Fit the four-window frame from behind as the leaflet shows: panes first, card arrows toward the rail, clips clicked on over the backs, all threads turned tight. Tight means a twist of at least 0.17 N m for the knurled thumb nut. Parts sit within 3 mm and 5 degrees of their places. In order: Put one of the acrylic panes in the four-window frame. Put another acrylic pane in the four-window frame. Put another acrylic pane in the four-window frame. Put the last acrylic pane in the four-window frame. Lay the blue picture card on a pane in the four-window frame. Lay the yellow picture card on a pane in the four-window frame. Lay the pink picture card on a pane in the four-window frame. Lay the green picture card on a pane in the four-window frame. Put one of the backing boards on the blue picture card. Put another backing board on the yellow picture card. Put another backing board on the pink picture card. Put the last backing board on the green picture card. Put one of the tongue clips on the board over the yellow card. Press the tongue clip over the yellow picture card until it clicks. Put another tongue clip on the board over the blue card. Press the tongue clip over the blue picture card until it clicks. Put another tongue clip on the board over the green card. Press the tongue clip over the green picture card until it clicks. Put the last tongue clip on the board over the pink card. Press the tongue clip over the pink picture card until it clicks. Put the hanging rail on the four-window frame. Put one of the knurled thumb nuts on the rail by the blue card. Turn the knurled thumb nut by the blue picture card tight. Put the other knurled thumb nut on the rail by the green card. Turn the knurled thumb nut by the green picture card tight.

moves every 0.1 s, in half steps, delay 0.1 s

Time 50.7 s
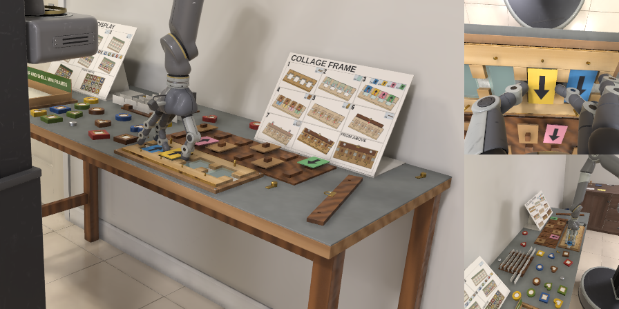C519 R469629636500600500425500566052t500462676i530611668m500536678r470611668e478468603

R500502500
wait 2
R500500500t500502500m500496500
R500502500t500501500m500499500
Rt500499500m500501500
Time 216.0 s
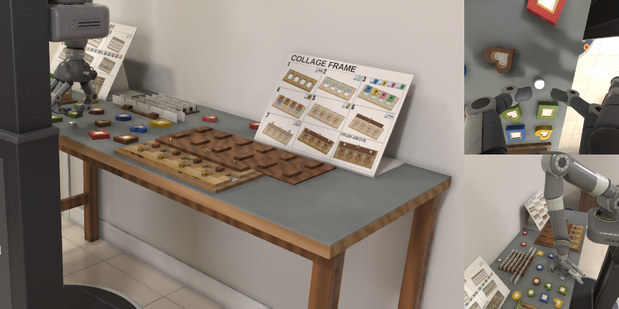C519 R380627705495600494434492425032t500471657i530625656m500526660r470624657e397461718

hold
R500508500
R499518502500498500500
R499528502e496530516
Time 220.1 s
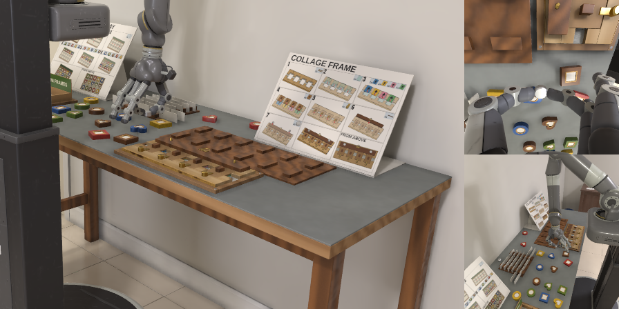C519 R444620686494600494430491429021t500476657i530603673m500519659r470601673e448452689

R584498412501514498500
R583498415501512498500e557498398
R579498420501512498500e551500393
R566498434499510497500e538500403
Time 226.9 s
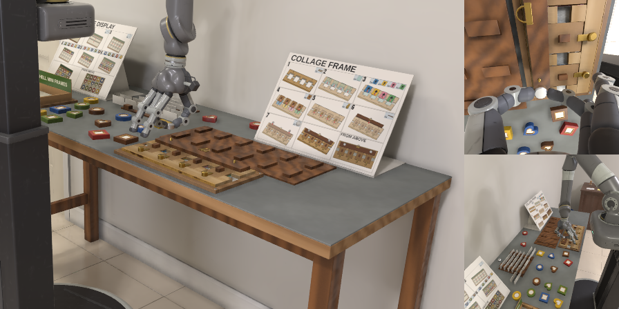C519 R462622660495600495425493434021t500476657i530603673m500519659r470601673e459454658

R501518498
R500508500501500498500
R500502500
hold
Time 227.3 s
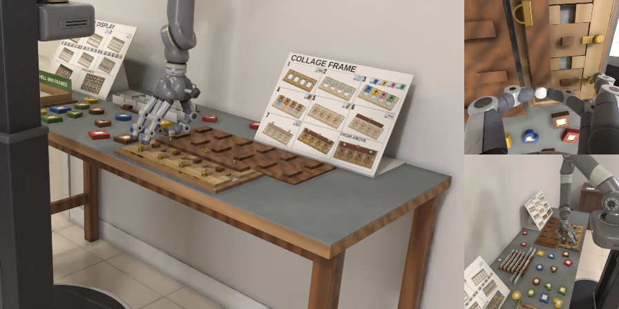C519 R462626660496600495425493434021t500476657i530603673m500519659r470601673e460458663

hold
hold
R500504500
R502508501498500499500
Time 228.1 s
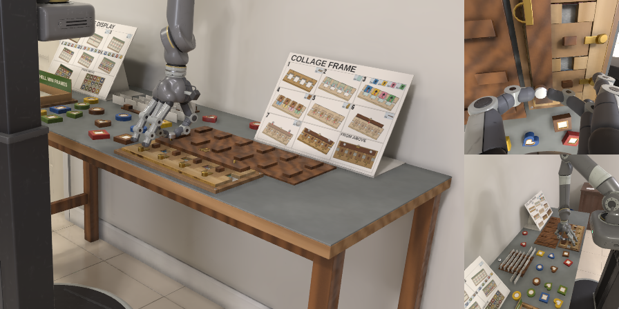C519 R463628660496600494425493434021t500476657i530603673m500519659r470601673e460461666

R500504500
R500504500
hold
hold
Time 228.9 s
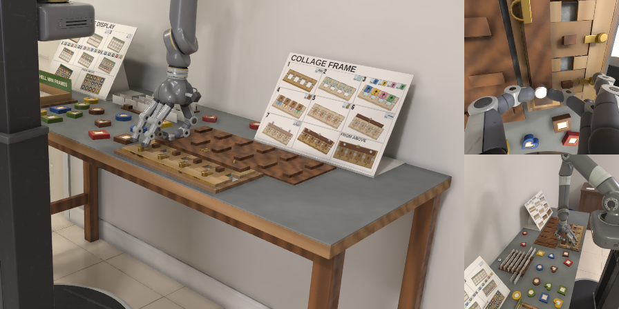C519 R463629660492599490424488436020t500476657i530603673m500519660r470601673e463462659

R502500501500582500500
R502500501500600500500
R502500501502606501500
R502500501502608501500
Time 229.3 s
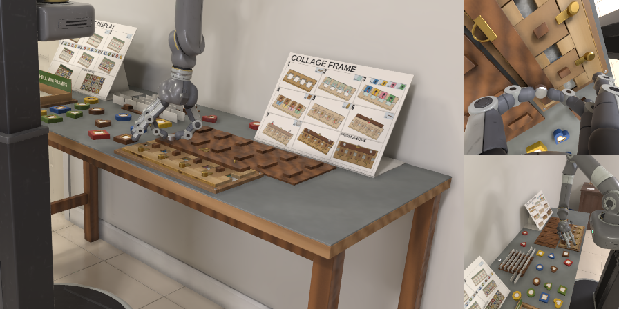C519 R463629660486599497401486499020t500476657i530603673m500520660r470601673e467463647

R500500500500608500500
R501500498500608500500
R501500498500606500500
R501500498500606500500
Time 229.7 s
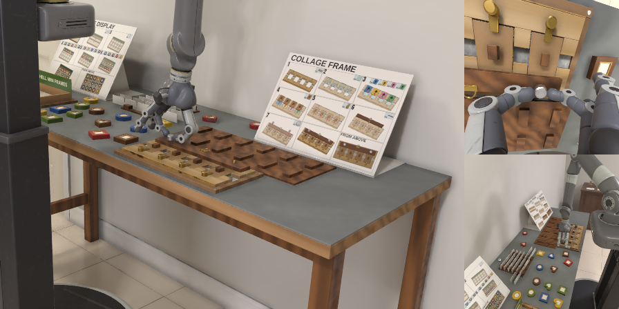C519 R463629660488599507426486565020t500476657i530603673m500520660r470601673e467462642

R501500498500606500500
R501500498501606498500
R501500498501606498500e504506466
R500500500502608501500
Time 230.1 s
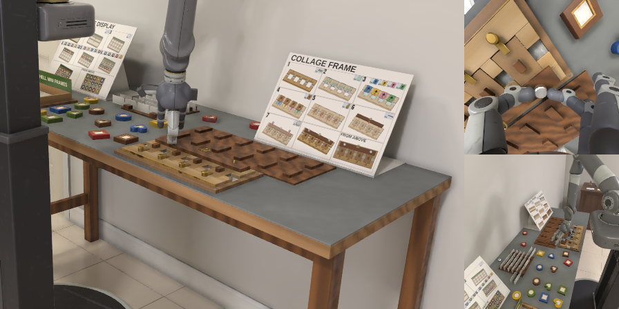C519 R463629661499599514507486599020t500476657i530603673m500520660r470601673e468463636

R498500499502608501500
R498500499500606500500
R500500500500606500500
R500500500500608500500e509518473
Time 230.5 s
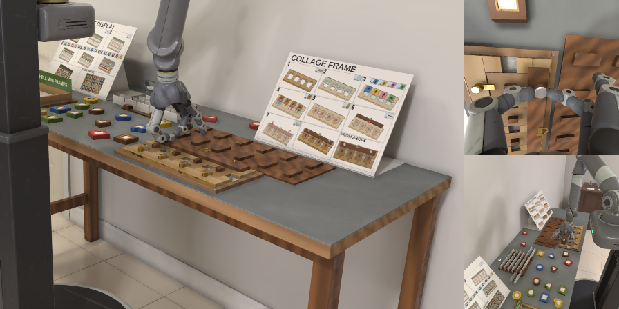C519 R464629660510599510578486561020t500476657i530603673m500520660r470601673e469465631

R498500499500608500500
R498500499500606500500
R498500499500606500500e508518488
R498500499500606500500
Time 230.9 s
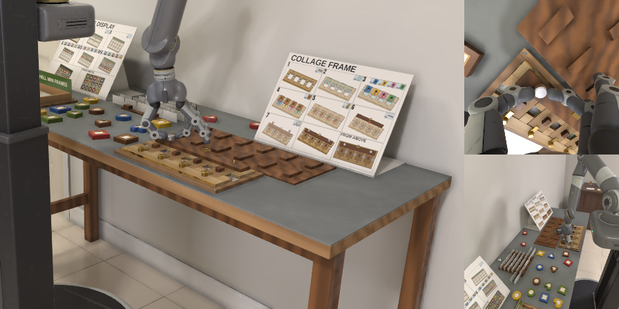C519 R464629660514599501599486493020t500476657i530603673m500520660r470601673e470468628

R500500500500606500500e506514496
R499500502498606499500
R499500502500608500500e504510502
R499500502500608500500e503508495
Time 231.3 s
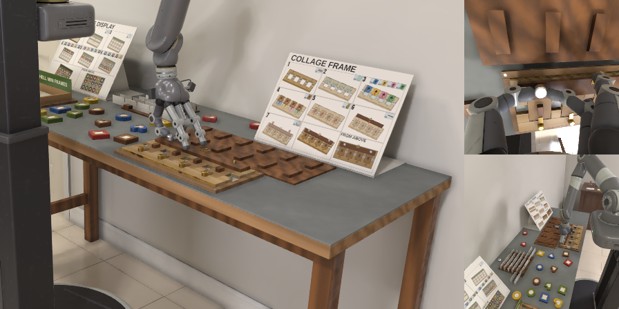C519 R463629660510599490562486423020t500476657i530603673m500519660r470601673e472471627

R499500502500606500500
R501500503500606500500e501502498
R502500501500606500500e500502491
R500500500500608500500e499500488
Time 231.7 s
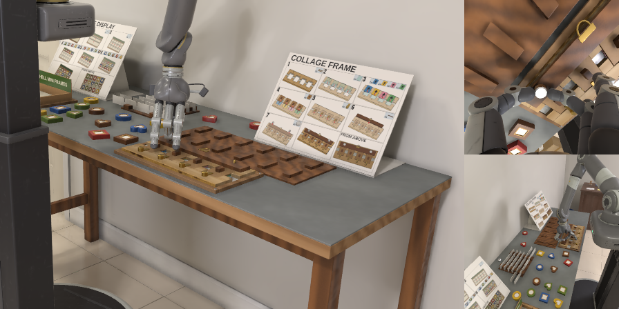C519 R463629660498599486474486404020t500476657i530603673m500520660r470601673e472472626

R502500501500608500500t500503499i500498500m500495499
R502500501500604500500e497496489
R502500501500588500500i500498501
R500500500500566500500
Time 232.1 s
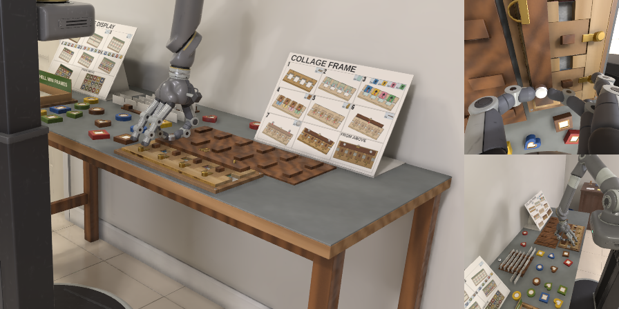C519 R463629660490599491417486445020t500477657i530601673m500520660r470601673e471471624

R500500500500536500500
hold
R500500500500500500500
hold
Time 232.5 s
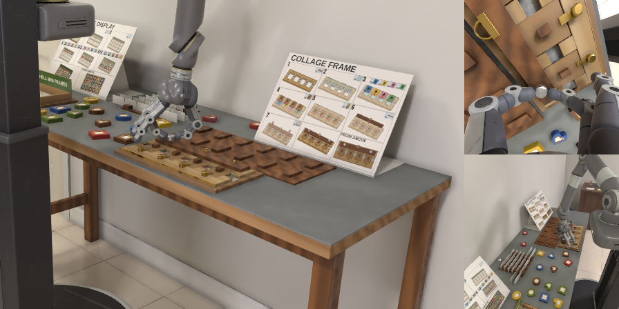C519 R463629660487599495404486474020t500477657i530600674m500520661r470601673e471470624

R500500500500500500500t500502499m500496498
Rt500501500m500498500
R500500500500494500500t500499500m500501500
R500498500503472499500t500498500m500502500e500504487
R500494500504446500500t500496500m500503500
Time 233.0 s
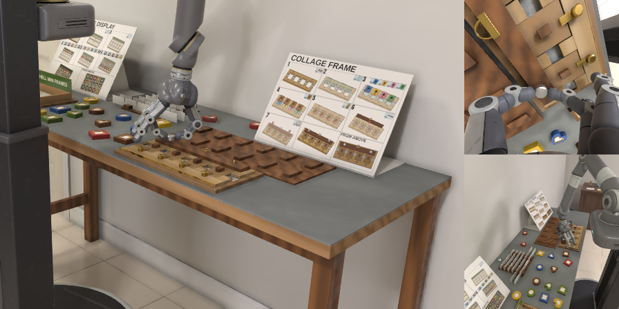C519 R463629660488599494405486473021t500476657i530600674m500521661r470601673e471470624

R499496497504420500500m500503500
R501498498503402499500t500498500i500505498m500503500r500504498e502506501
R500500500500394500500i500514491m500502499r500514492e504508505
R500500500500392500500i500515490r500518488
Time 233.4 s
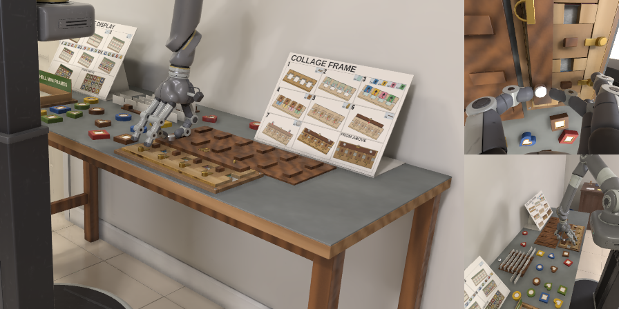C519 R463628660493599490443488418028t500473657i530604672m500524661r470603672e471471622

R500500500500394500500i500514490m500500499r500515489e503502508
R500500500501394498500i500512491r500510492
R500500500501394498500r500507495e500500500
R500498500500394500500i500505496
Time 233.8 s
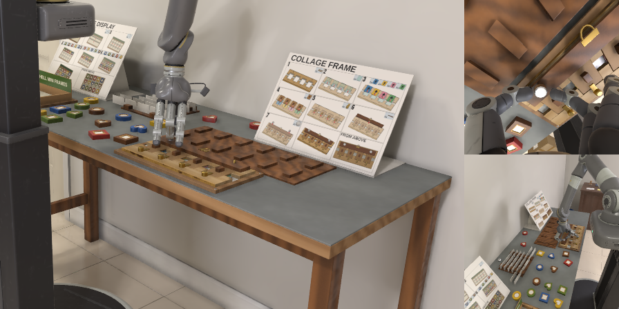C519 R463628660503599489522488403029t500473657i530621660m500525660r470621660e472471624

R500500500500394500500e497496501
R500500500500394500500r500501499e497496496
R498500499500394500500
R500498500501394498500e495488502
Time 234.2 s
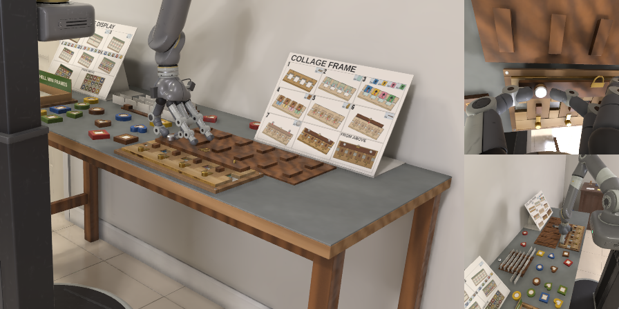C519 R463628660509599493581488442029t500473657i530625657m500525660r470623659e471471624

R500500500500394500500
R500500500500394500500e492484512
R502500501500394500500
R500500500500394500500e492482520
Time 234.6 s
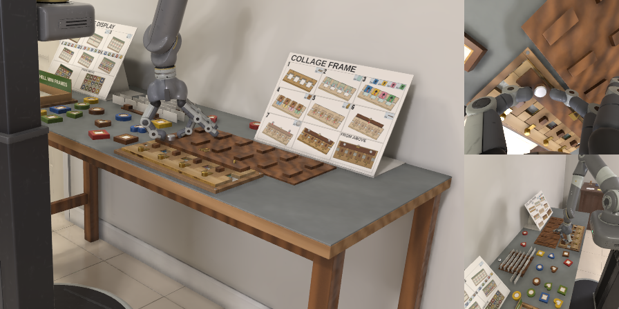C519 R464628660512599502597488521029t500473657i530625657m500525660r470623659e470467626

R500498500500394500500
R500500500500394500500
R502500501500394500500
R500500500500394500500
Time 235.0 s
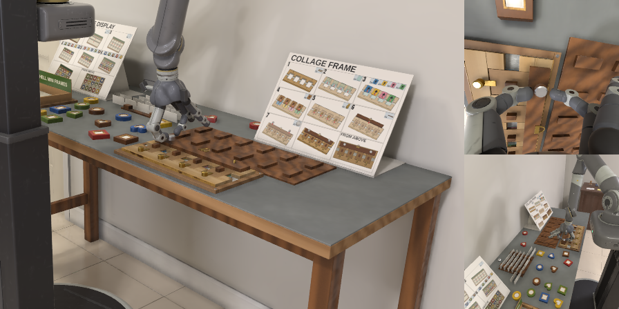C519 R463628660507599511550488586029t500473657i530625657m500525660r470623659e468463633

R500500500500394500500
R500500500500394500500
R500500500499394502500
R500498500500394500500
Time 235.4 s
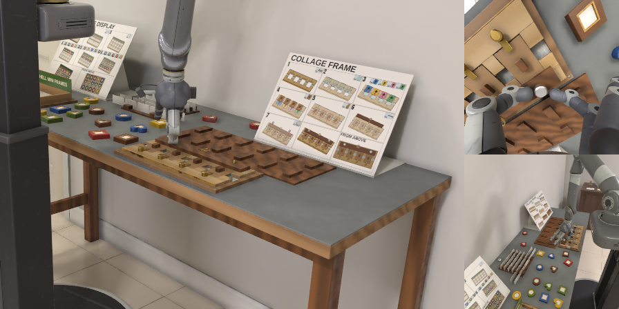C519 R463628660497599512471487595029t500473657i530625657m500525660r470623659e467462639

R500498500498394499500
R500500500498394499500
R501502503500394500500e495502536
R500500500500394500500
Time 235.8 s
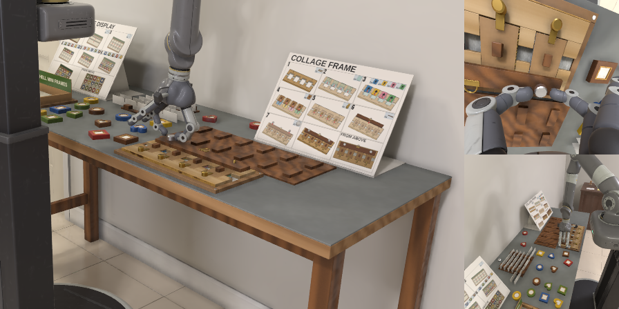C519 R463628660489599505410488542029t500473657i530625657m500525660r470623659e466461646

R498500499500392500500
R499500502498396499500
R501500503498412499500e493500530
R502500501500434500500
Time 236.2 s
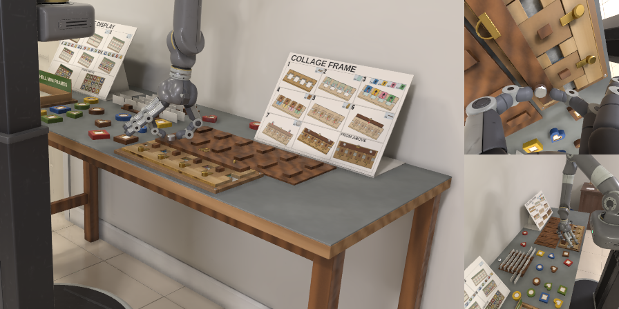C519 R463628660489599496408488463029t500473657i530625657m500525660r470623659e464461654

R501500498500464500500
hold
hold
hold
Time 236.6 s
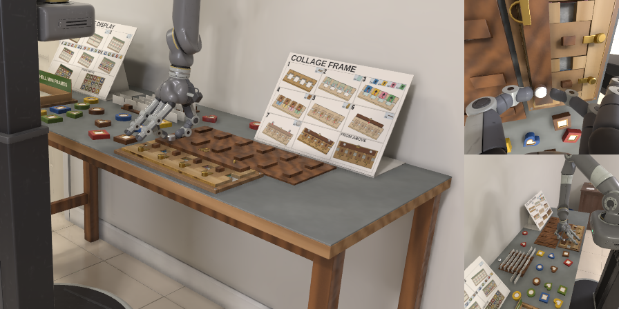C519 R463628660491599492424488436029t500473657i530625657m500525660r470623659e464461656

R500500500500500500500t500504500m500496500
Rt500505500m500495500
Rm500495500
Rt500503500m500495500
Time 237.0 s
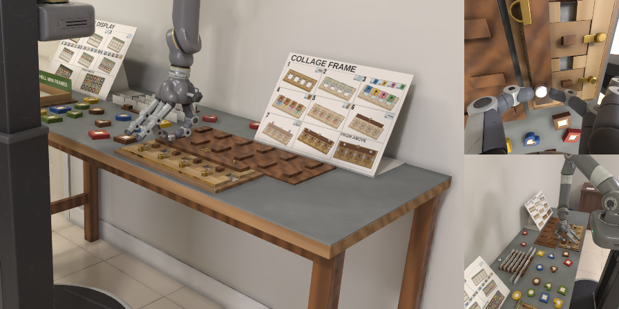C519 R463628660491599492424488436024t500475657i530625657m500522660r470623659e464461656

Rt500498500m500499500
Rt500500499i500498502m500497498r500499500
R500500500500506500500i500495505r500496503
R500500500500530500500t500503499i500493506m500496498r500495504
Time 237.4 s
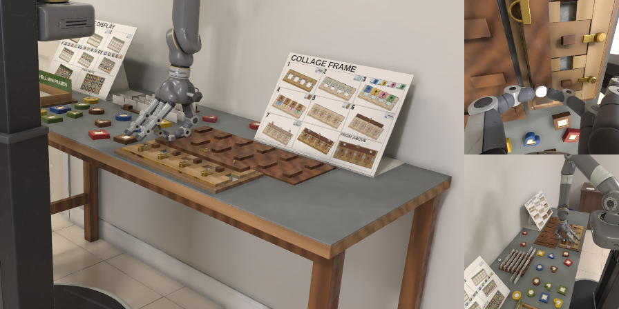C519 R463628660490599492424488437021t500476657i530623658m500520660r470620661e464461656

R499500502500558500500i500493505m500497499r500497502
R499500502500584500500i500494505r500499500
R500500500500600500500i500494504r500501499
R500502500500608500500i500494504m500497500
